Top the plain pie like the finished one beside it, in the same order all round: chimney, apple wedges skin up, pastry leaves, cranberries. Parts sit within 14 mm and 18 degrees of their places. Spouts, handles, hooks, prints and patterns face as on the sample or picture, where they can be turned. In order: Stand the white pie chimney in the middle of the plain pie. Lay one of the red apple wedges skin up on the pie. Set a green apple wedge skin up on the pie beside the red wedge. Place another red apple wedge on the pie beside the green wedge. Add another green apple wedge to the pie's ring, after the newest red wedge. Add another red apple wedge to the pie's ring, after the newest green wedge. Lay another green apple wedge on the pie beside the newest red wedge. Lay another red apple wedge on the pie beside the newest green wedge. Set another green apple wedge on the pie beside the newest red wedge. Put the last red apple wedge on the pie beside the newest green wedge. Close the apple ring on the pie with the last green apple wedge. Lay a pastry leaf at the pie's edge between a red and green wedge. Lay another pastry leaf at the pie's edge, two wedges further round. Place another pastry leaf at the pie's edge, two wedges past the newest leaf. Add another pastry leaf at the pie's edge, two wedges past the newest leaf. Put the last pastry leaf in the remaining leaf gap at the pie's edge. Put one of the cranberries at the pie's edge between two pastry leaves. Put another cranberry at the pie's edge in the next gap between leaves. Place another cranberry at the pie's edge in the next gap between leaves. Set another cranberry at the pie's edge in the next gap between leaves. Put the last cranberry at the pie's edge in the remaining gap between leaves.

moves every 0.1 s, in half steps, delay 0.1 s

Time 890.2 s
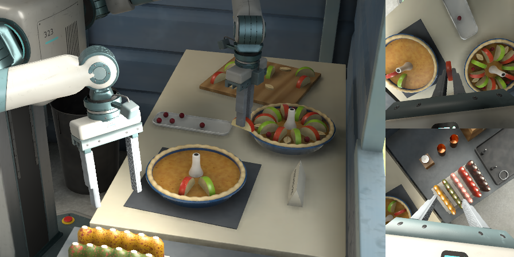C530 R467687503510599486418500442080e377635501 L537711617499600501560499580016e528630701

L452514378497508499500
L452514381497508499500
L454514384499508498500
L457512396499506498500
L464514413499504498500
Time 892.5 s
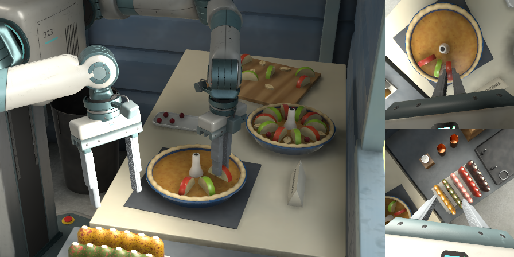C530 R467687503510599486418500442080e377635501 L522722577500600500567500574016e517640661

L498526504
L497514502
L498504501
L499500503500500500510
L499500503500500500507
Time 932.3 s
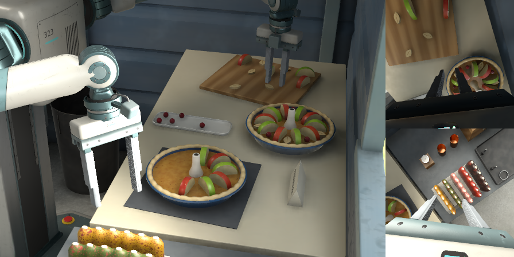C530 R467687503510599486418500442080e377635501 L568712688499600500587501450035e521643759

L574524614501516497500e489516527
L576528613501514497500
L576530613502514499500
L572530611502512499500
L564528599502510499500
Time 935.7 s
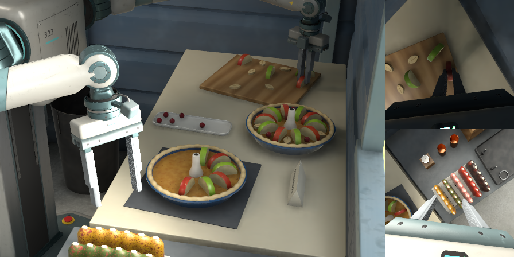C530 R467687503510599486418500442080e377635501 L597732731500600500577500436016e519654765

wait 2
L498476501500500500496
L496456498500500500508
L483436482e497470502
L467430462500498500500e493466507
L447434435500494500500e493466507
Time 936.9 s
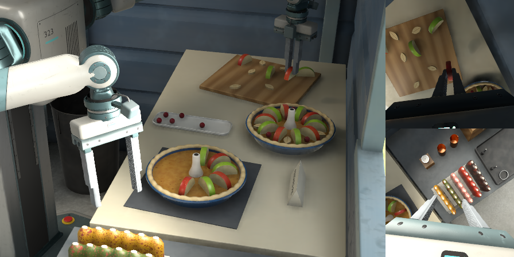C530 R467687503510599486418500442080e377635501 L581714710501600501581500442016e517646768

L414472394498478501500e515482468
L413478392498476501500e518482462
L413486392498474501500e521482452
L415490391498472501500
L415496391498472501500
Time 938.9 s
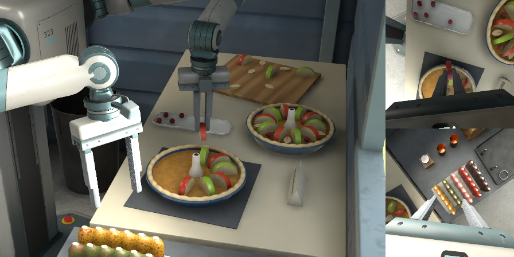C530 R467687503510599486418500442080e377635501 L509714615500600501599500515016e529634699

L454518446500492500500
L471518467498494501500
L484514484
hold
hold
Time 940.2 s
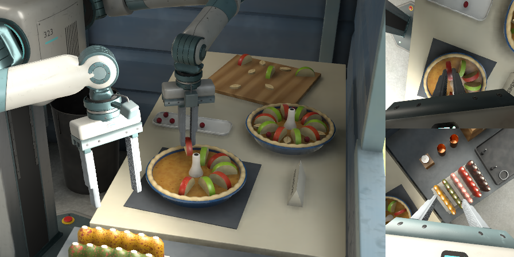C530 R467687503510599486418500442080e377635501 L501718605500600500598500521016e526636685

hold
L502518503
L502534503
L502544503
L499538503
L498526501
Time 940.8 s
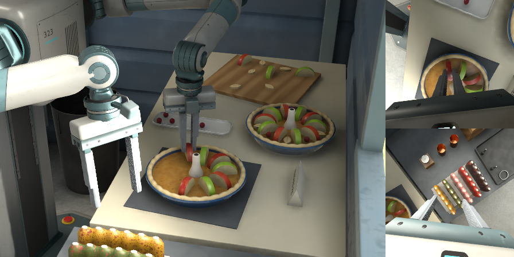C530 R467687503510599486418500442080e377635501 L501724605499600500598500521016e526638685

L498514501
L499506503
L499506503500500500510
L499506503500500500507
hold
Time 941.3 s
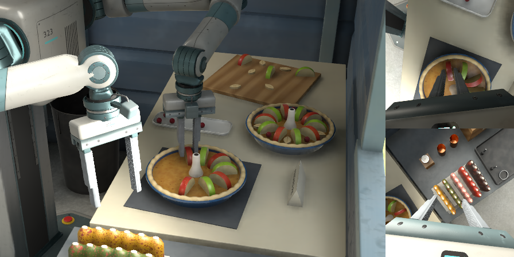C530 R467687503510599486418500442080e377635501 L501727605500600501598500521026e527641684

hold
hold
hold
hold
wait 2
L498486504
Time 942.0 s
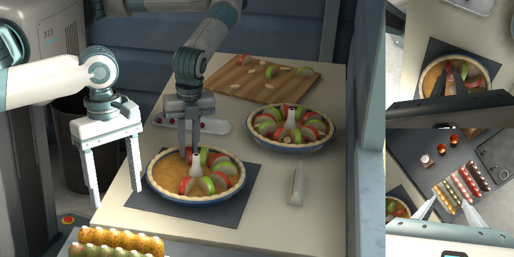C530 R467687503510599486418500442080e377635501 L501727605500600500598500521023e527641684

L498472504
L499458503
L502454506
L512456528
L526464560500502500500
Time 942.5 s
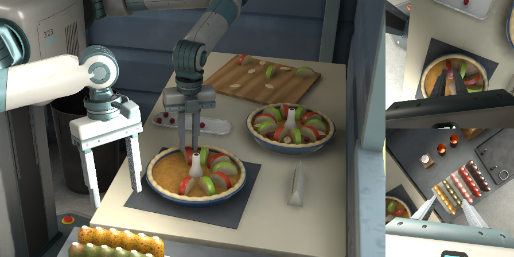C530 R467687503510599486418500442080e377635501 L502721606500600500598500521023e526638685

L542476592500504500500e517486594
L551488613500506500512e518492613
L555498622500508500500e516504624
L556504624500510500500e510508626
L556504624501512502500
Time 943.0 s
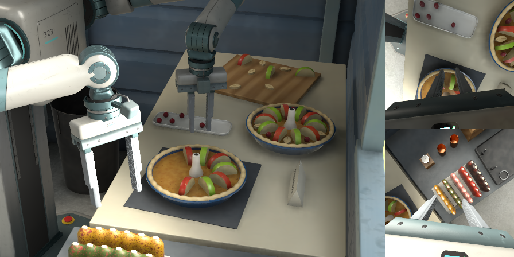C530 R467687503510599486418500442080e377635501 L510717624500600500598500518035e530635705

L556504624501512502500
L557504625500514500500
L557506625502516499500
L557506625502516499500e477518621
L557506625502518499500e471516618
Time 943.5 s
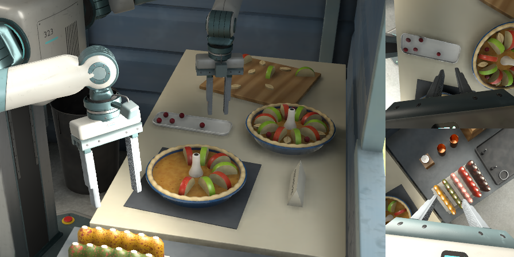C530 R467687503510599486418500442080e377635501 L522718648500600500600500509035e529638735

L559504624500518500500e465512613
L557504625500518500500
L556506624500518500500
L556506624502520499500
L558506623502520499500
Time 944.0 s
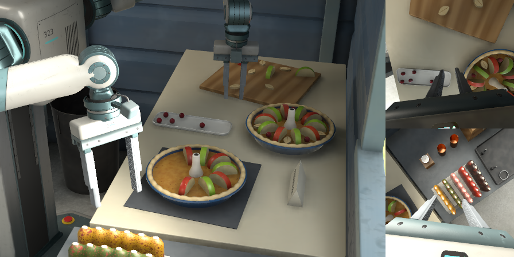C530 R467687503510599486418500442080e377635501 L536719677500600499600500494035e520642761

L558504623502520499500
L558504623502518499500e454516572
L557504625502518499500e452510568
L557504625502518499500
L556506624500518500500
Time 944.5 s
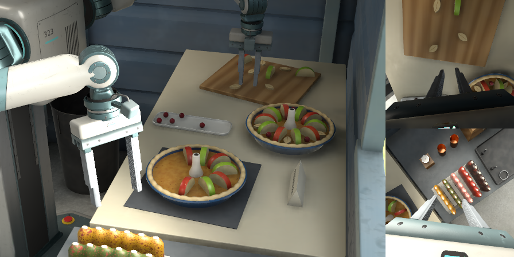C530 R467687503510599486418500442080e377635501 L549721704500600500598500480035e510646779

L556506624500516500500
L558506623502514499500
L557504621502512499500
L553504616502512499500
L548504605502510499500
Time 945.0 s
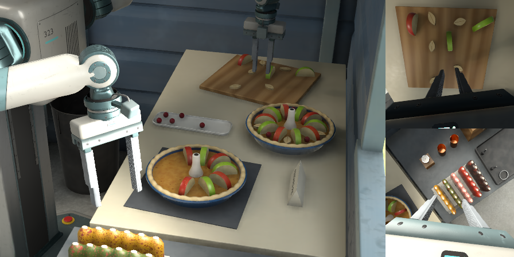C530 R467687504510599486418500442080e377635501 L561722731499600500595500468035e501650790

L540506589502508499500e489500509
L530508567502506499500
L520510544
L509506525
hold
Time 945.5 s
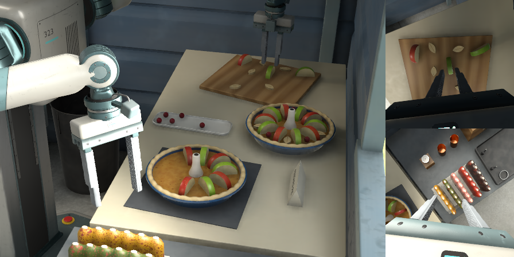C530 R467687504510599486418500442080e377635501 L570724749499600500593501463035e498651793

hold
hold
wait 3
L498498497
hold
hold
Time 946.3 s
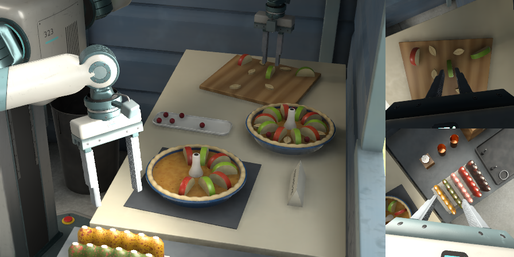C530 R467687504510599486418500442080e378635501 L570725750500600500593501463035e497651793

hold
hold
L497512499
L497528499
L499536498
L500532500
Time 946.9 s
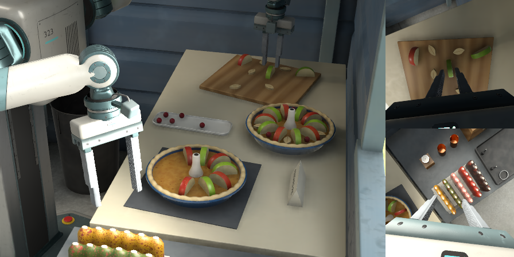C530 R467687504510599486418500442080e378635501 L570727750500600500593501463035e498652793

L498520501
L498510501
L497504499
hold
hold
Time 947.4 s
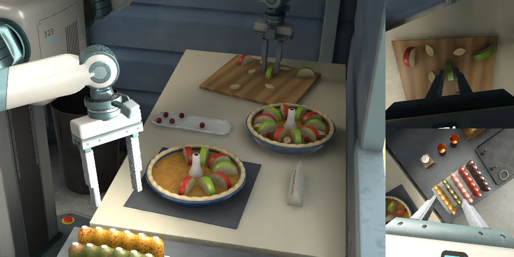C530 R467687504510599486418500442080e378635501 L571732750500600500593501463035e498653793

L498498501500500500480
hold
hold
L497498499499500498497
hold
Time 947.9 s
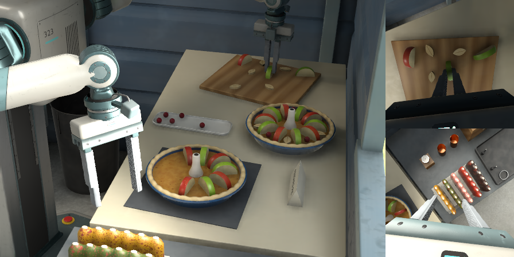C530 R467687504510599486418500442080e377635501 L571732750499600500593501463016e498653793

hold
L498498501500500500496
L498498501500500500508
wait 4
L497476499
L497456495
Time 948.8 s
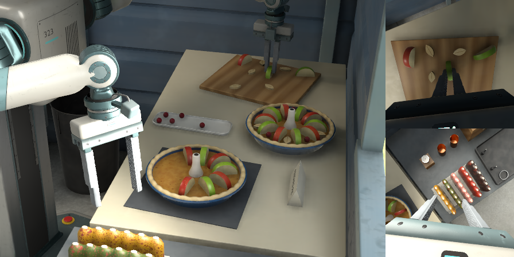C530 R467687503510599486418500442080e378635501 L570732750500600500593500463015e498653793

L484446472500498500500
L471452445500496500500
L453464416501492502500
L443476394501488502500e520484479
L437484384500484500500e525480473
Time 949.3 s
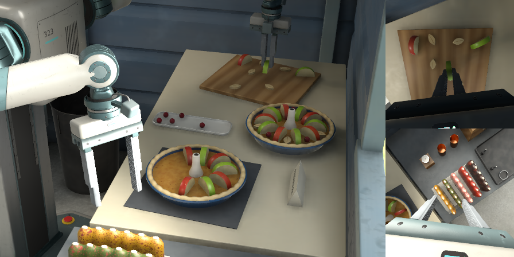C530 R467687504510599486418500442080e378635501 L565723740500600501594500466015e498651793

L434488380500480500500
L434490380498474501500
L434492380498470501500
L434492380498468501500
L434492380498466501500
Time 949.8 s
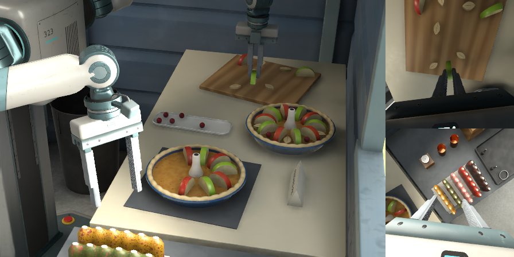C530 R467687503510599486418500442080e378635501 L552721713500600501599500483015e505648785

L434490380498462501500e550478431
L434490380498460501500e552476422
L434490380498458501500e552474415
L434492380498458501500e552478408
L436492382498456501500e549476400
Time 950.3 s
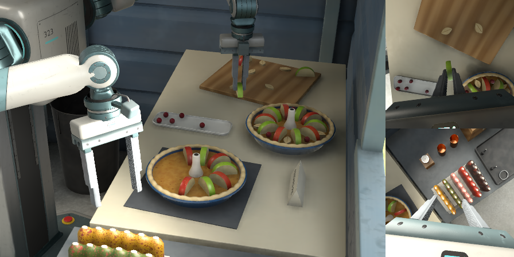C530 R467687503510599486418500442080e377635501 L538719687500600501599500512015e515643770

L436492382500456500500e547478394
L436492382500454500500
L436490382499454498500
L434490380497454499500
L434490380497456499500e527482371
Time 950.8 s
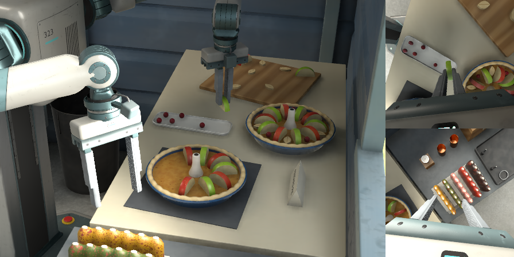C530 R467687503510599486418500442080e377635501 L525718661500600501590499544015e525638747

L436492382498458501500e520478369
L436492382500458500500
L436492382500460500500
L436492382497462499500
L436492382497464499500
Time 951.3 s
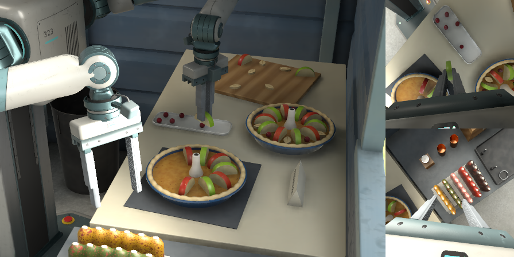C530 R467687503510599486418500442080e377635501 L511716634500600501572499570015e530633718

L435494385497468499500e484490369
L436496386498470501500e476490367
L440496389498474501500
L445500400498478501500
L453504416499484498500
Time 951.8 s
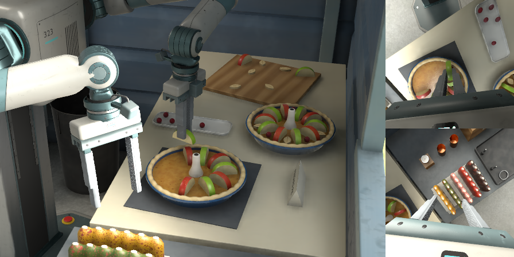C530 R467687503510599486418500442080e377635501 L497715609499600501554499584015e526631689

L467510440499488498500
L477512462497492499500
L488510482
hold
hold
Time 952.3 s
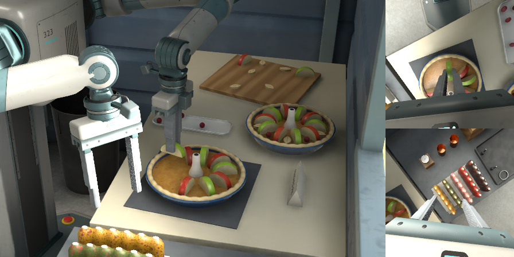C530 R467687503510599486418500442080e378635501 L491718598500600500547500588015e522632675

hold
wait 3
L501498504
hold
hold
hold
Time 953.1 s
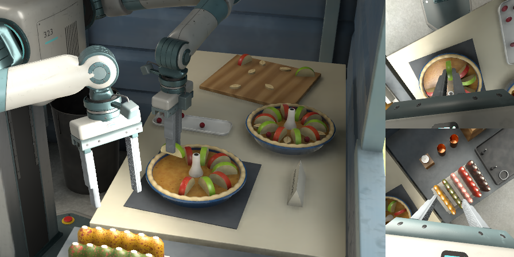C530 R467687503510599486418500442080e377635501 L492718598500600500547500588015e522633675

L501518504500498500500
L502536503
L501544504
L499538503
L499526503
L499516503
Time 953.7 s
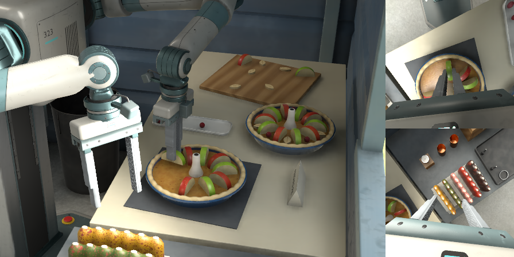C530 R467687503510599486418500442080e377635501 L492724598500600500546500589015e523637675

hold
L498502501500500500510
L498500501500500500507
hold
L499498503
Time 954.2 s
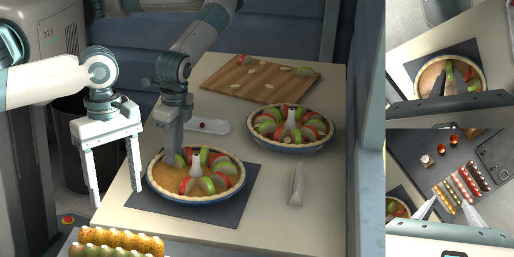C530 R467687503510599486418500442080e377635501 L492727598500600500546500589024e523638674

hold
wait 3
L499486503
L499472503
L499458503
L500454507500502500500
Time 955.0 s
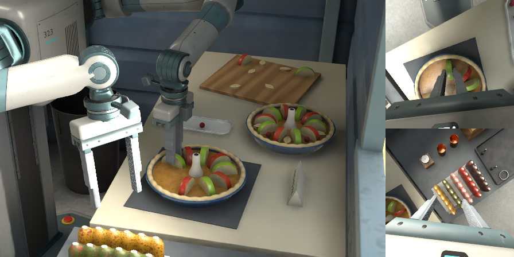C530 R467687503510599486418500442080e377635501 L492725598500600500546500589023e523637675

L508456533500508500500
L519462564500514500500
L531476597500520500500
L538486619500524500512e529492615
L541498629500526500500e527498626
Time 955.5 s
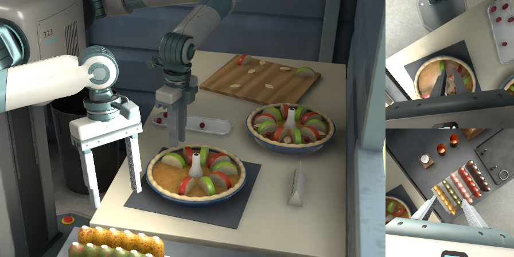C530 R467687503510599486418500442080e377635501 L494717604500600500551500586023e525632685

L540502632500528500500
L540504632503532501500
L541504634503534501500
L541504634503536501500
L541504634500536500500e491516641
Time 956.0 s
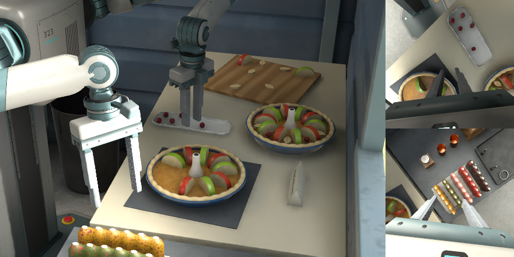C530 R467687503510599486418500442080e377635501 L504717635500600500570500571035e530633714

L541504634500538500500e482516642
L541504634500540500500e473518643
L543504633500542500500e465522641
L543504633502542499500e457524634
L543504633502542499500e449526633
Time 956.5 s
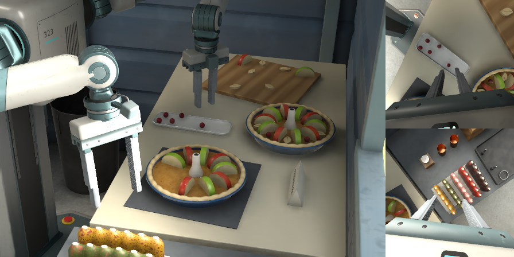C530 R467687503510599486418500442080e377635501 L513718663500600500588500548035e525637747

L540506632503542501500e443526627
L540506632501544502500
L542504631500544500500
L543504633502544499500
L543504633502544499500
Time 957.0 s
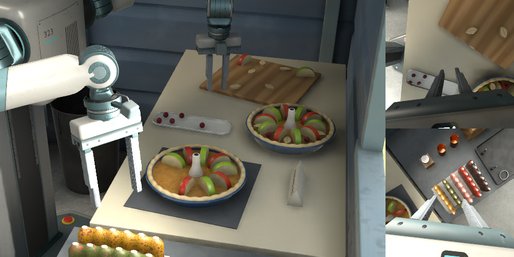C530 R467687503510599486418500442080e377635501 L523719692499600500598501518035e512643776

L540504632502544499500
L542504631502544499500
L540504632502542499500
L542504631502542499500
L542504631502540499500
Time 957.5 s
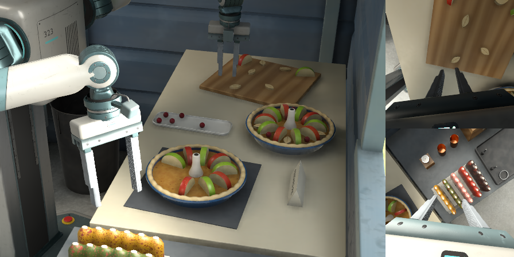C530 R467687503510599486418500442080e377635501 L532721720500600500599500485035e494651796

L542504631502540499500
L542504631502538499500
L542504631502536499500
L541504629502534499500
L540504625502532499500
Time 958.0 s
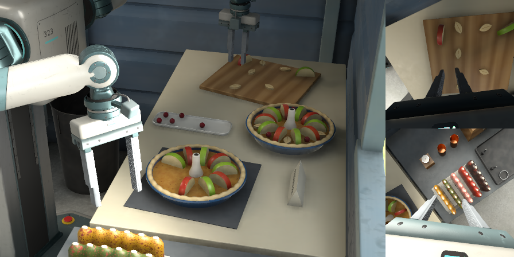C530 R467687504510599486418500442080e378635501 L541722746500600500591500459035e479656807

L534504612502530499500
L530504595502528499500
L521508570502526499500
L515510548502522499500
L508506526502514499500
